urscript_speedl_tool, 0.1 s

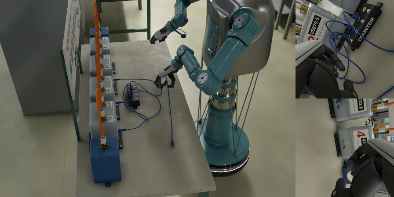R 46 1041 1823, -25 84 49, -89 0 -45, 13, tips 18 27 106, 17 67 107, 7 44 74. L 85 1097 1422, 3 94 -33, 99 1 10, 12, tips 17 -28 106, 17 -66 108, 6 -43 74. Base. Camera 1204, 0 63 78, 100 1 0

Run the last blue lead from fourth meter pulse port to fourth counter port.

speedl(in_tool([0.126, 0.024, -0.066, -0.13, -0.02, -0.19]), a=5) # right
rq_move(220) # right
set_thumb([0.000, 0.000, 0.000]) # right
set_index([0.000, 0.000, 0.000]) # right
set_middle([0.000, 0.000, 0.000]) # right
speedl(in_tool([-0.224, 0.002, 0.049, 0.00, -0.22, 0.03]), a=5) # left
rq_move(222) # left
set_thumb([0.000, 0.000, 0.000]) # left
set_index([0.000, 0.000, 0.000]) # left
set_middle([0.000, 0.000, 0.000]) # left
set_base([0.000, 0.000, 0.00])
